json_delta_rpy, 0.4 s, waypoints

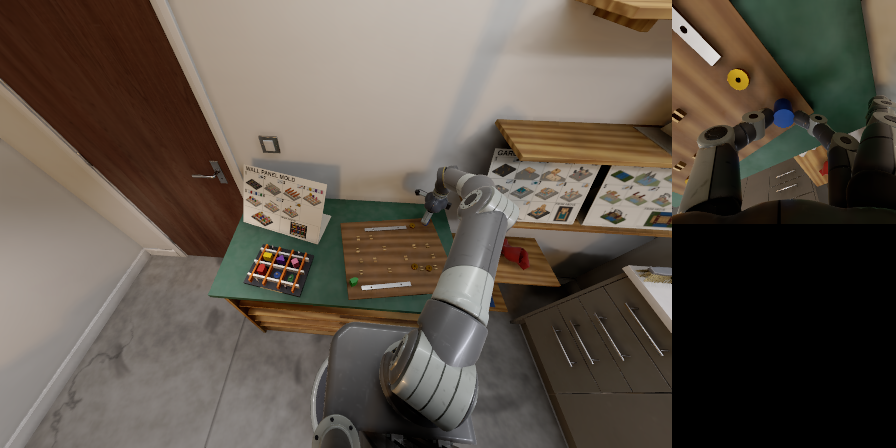R 764 -228 912, 4 -3 -100, 85 -53 5, 24, tips 0 -25 175, 30 113 167, 0 22 177, -30 124 157. Base. Camera 14 163 1792, 60 6 -79, 9 -100 0

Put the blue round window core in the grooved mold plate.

{"arm": {"position": {"x": -0.4, "y": 0.4, "z": 11.3}, "grip": 0.06, "thumb": {"thumb_x": 0.0, "thumb_y": 14.5, "thumb_z": -4.7}, "index": {"index_x": 0.0, "index_y": 3.8, "index_z": -2.8}, "middle": {"middle_x": 0.0, "middle_y": -22.7, "middle_z": -8.8}, "ring": {"ring_x": 0.0, "ring_y": 1.7, "ring_z": -1.3}}, "base": {"forward": 0.1, "left": 0.0, "turn_left": 0.0}}
